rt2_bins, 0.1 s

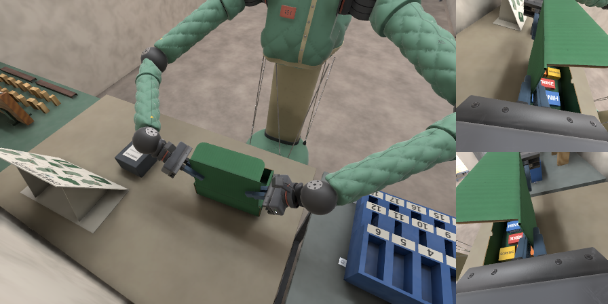R 861 -92 158, -6 86 -50, 100 6 -1, 8. L 853 82 157, 1 -87 -50, -100 -2 1, 7. Base. Camera 1186 187 781, -56 -30 -77, -43 90 -3

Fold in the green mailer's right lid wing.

0 128 128 128 128 128 128 255 128 128 128 128 128 128 255 128 128 128
